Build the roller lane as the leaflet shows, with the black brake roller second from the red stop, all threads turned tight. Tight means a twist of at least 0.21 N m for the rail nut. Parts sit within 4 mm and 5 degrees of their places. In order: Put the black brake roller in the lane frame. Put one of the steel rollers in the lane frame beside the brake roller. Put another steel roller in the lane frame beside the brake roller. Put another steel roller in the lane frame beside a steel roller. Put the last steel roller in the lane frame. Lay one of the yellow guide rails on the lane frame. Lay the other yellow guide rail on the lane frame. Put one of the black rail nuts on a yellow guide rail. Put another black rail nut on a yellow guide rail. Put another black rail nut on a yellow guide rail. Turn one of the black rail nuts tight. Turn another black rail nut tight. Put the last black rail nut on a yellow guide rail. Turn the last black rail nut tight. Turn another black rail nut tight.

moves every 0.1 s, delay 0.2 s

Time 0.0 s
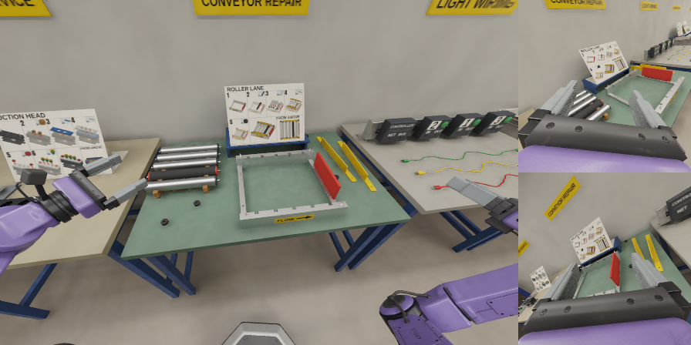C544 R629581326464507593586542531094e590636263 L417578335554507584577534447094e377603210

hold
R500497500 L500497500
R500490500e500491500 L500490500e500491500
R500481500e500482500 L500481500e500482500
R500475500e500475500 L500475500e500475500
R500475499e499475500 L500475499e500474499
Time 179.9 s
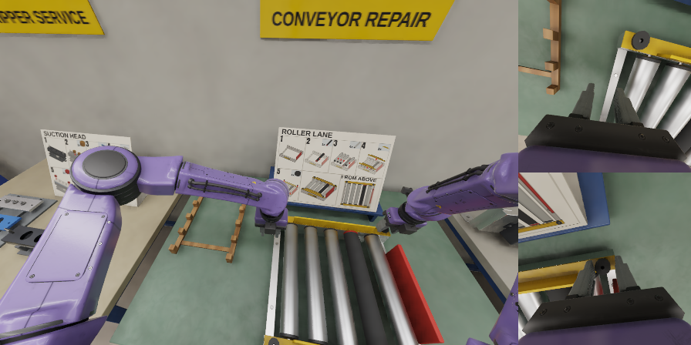C544 R618651330502599513599500485037e591529278 L511643324500600504600500495038e433557306

L520500531499453499500e531502499
L520502531499452499500e532506499
R500500499 L519505530499454499500
L515512525499463499500
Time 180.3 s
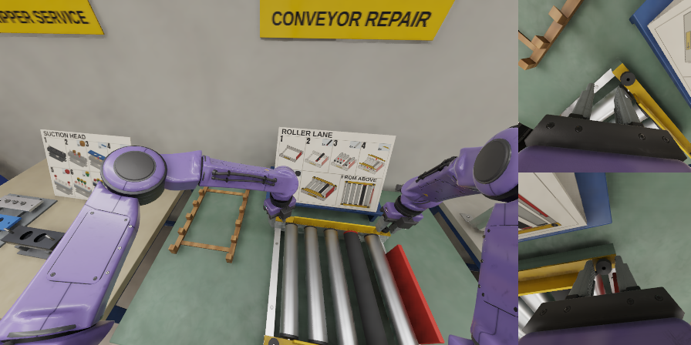C544 R618651330500600500599500485037e583533286 L518643336499600501585500552038e445557306

L511519518500474499500
L506519509500486499500
L502516503
hold
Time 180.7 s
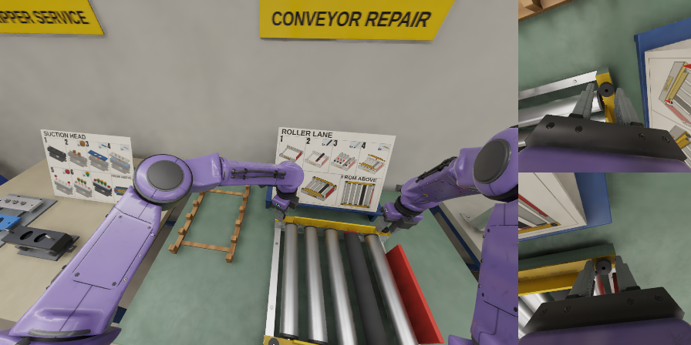C544 R618651330500600500599500485037e583533286 L524648344499600500555501583038e455561306

hold
hold
hold
hold
hold
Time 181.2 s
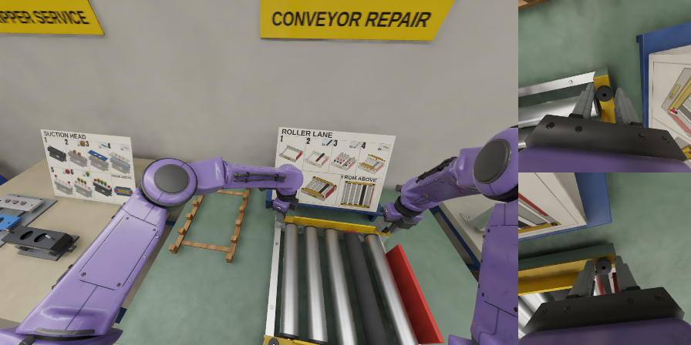C544 R618651330500600500599500485037e583533286 L524651344500600500553500585038e457563306

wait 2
R499500500500496500500e495501503 L500500499500498500500
R499500500500478500500e499500501 L500500499500487500500
R499500500500457500500 L500500500500475500500
R499499500500442500500 L500500500500466500500
R500499500500437500500 L500500499500464500500
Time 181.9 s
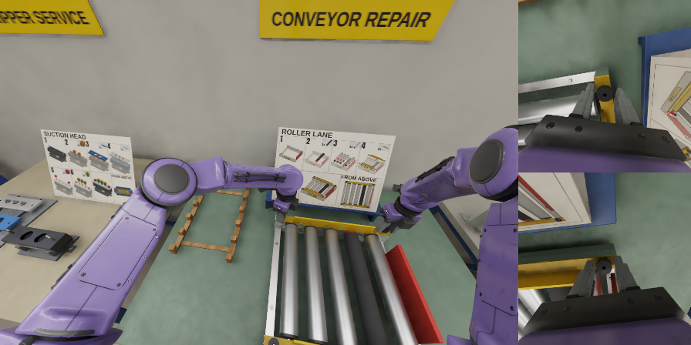C544 R618651330500600500600500500037e582534287 L524651344500600500546500589038e457563306

R500500499500436500500 L500499499500463500500e505493497
R500500500500436500500 L499500500500463500500
R500500500500436500500 L500500500500463500500
R500499500500436500500e527502485 L500500500500463500500
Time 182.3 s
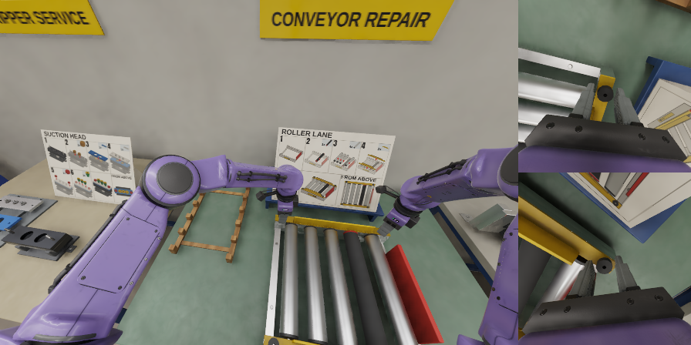C544 R618651330500600500571500570037e589532283 L524651344500600500502500600038e459560305

R500500500500436500500 L500499500500463500500
R500500500500436501500 L500499500500463500500
R500500500500436500500 L500500500500463500500
R500500500500436500500e526509483 L500500500500463500500e507496496
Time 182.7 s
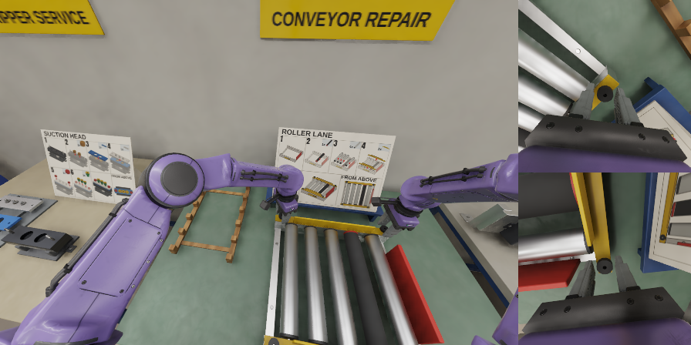C544 R618651330500600500499500600037e598533278 L524651344500600500457500590038e462557303

R499500500500436500500 L500500500499464500500
R500500500500436500500 L500500500499464500500
R500500500500436500500 L500499500500463500500e503497498
R500500500500437500500e525516483 L500500500500463500500
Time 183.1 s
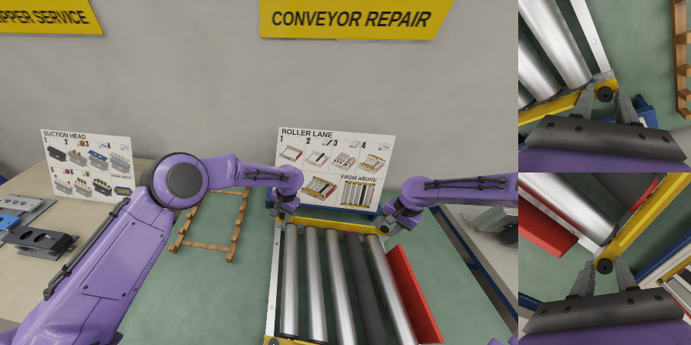C544 R618651330500600500428500569037e607536272 L524651344500600500422500562038e465555301

R500500500500437500500 L499500500500463500500e500499500
R500499500500436500500 L499500500500463500500e501500500
R500500500500436500500 L500500500500463500500e499501501
R500500499500436500500 L500500499500463500500e499501501
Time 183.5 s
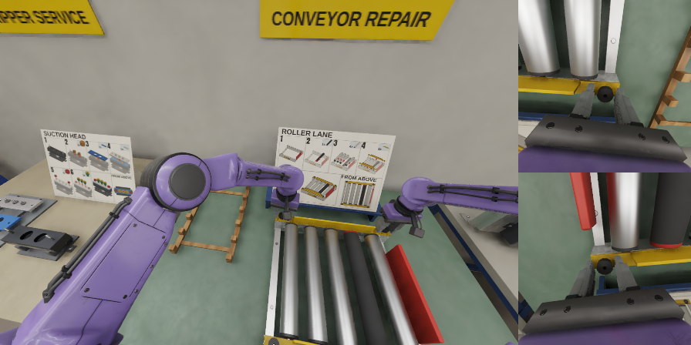C544 R618651330500600500400500497037e616541266 L524651344500600500402500520038e466554301

R500500499500436500500 L500500500500463500500
R499500500500436500500 L499500500500463500500e500500500
R499500500500436500500 L500500500500463500500
R500500500500438500500 L500500500500464500500e498501501
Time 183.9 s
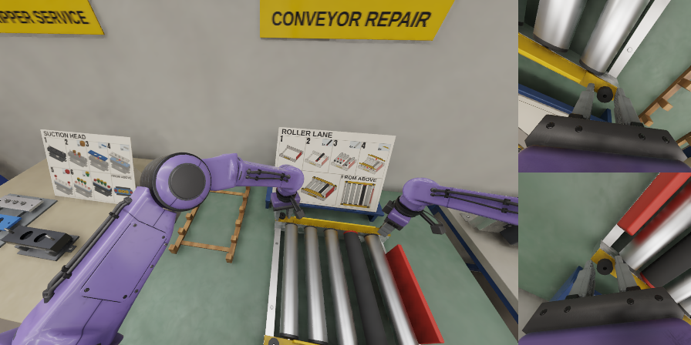C544 R618651330500600500433500426037e623548261 L524651344500600500403500474038e466554301

R500500500500446500500 L500499500500469500500
R500500500500456500500 L500499500500475500500
R499500500500469500500 L499500500500483500500e500500500
R500500500500481500500 L500500500500489500500
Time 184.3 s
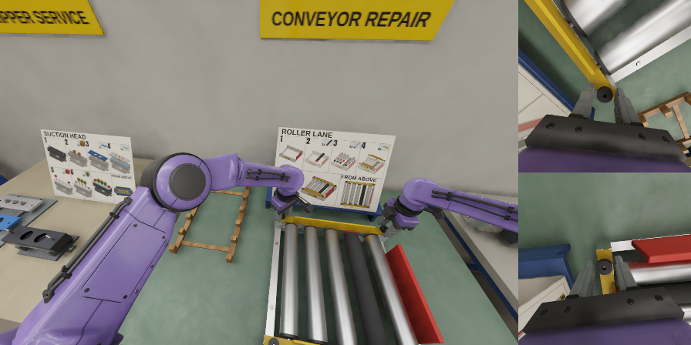C544 R618651330500600500500500400037e627554258 L524651344500600500422500437038e466554300

R500499500500491500500
L500500500500498500500
R500500500500499500500
R499500500500500500475 L499500500500500500475
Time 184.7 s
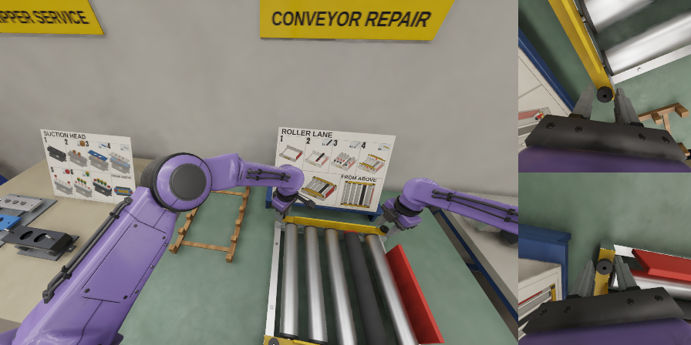C544 R618651330500600499523499403037e628556257 L524651344500600500431500427038e466554300

hold
hold
hold
R500500499500504500500 L500500500500504500500
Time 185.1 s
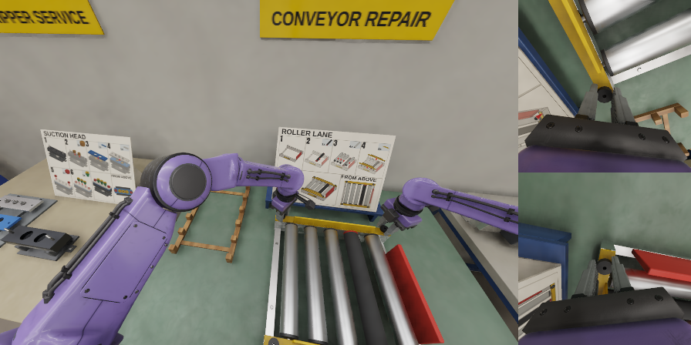C544 R618651330500600499523499403026e627556257 L524651344500600500432500427027e466554300

R500500499500522500500e500498500 L500500500500522500500e493505504
R500500499500542500500 L500500500500542500500
R499500500500556500500 L500500500500556499500
R499500500500562500500e490483508 L500500500500561499500e485513509
R499500500500563500500 L500500500500563500500
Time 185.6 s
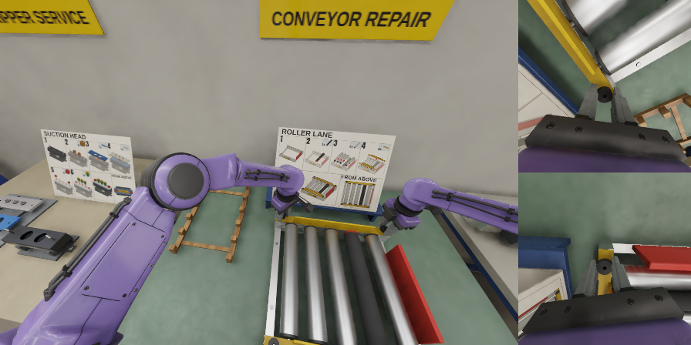C544 R618651330500600499500499400026e627555257 L524651344500600500417500445027e465555302

R500500500500563500500 L500500501500563500500
R500500500500563499500e485481512 L500500501500563499500e487515508
R500500500500563499500 L501500501500562499500
R500500500499563500500 L501500501500562499500e488517507
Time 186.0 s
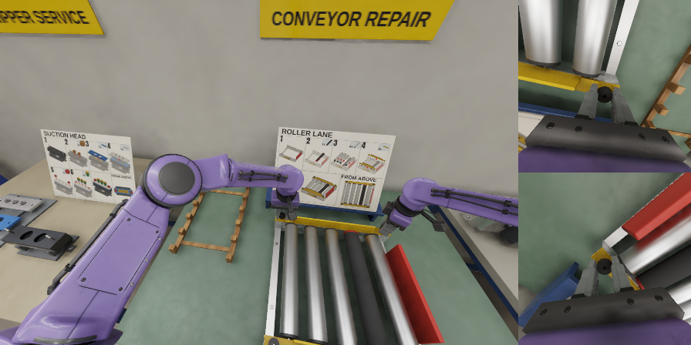C544 R618651330499600500431499428026e623549261 L524651344499600500402499519027e460559304

R500500500500563500500 L501500500500563500500
R500500500499563500500 L501500500500563499500
R500500500500562500500e478484516 L501500500500563499500e491516504
R500500500500562500500 L501500500500563500500
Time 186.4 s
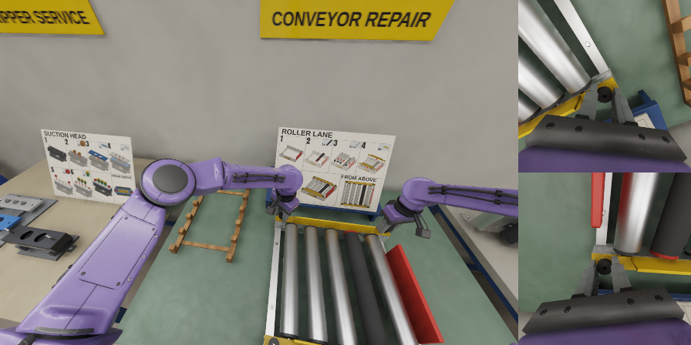C544 R618651330499600500400499498026e617542266 L524651344500600500443500582027e456565307

R500500500500562499500 L502500500500563500500e492518503
R501500500499563499500e476489516 L502500499500563500500
R501500500499563500500 L502500499500562499500
R501500500500563500500 L501500499499562499500
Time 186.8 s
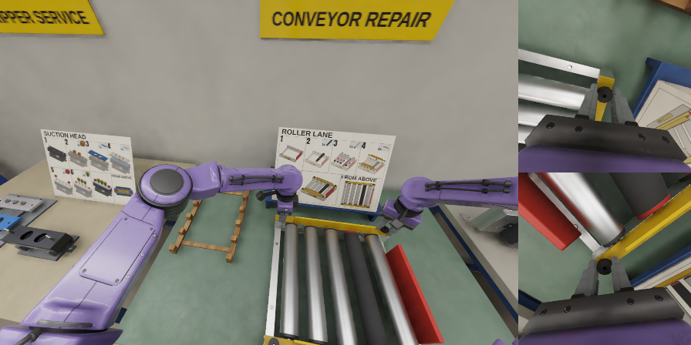C544 R618651330499600500428500569026e609537271 L524651345499600500518500598027e453570308

R501500500500562499500 L501500499499563499500e495515502
R501500500499562499500 L501500499500563500500
R501500500499562499500 L501500498500563500500e495515500
R501500499500563499500 L501500498500563500500
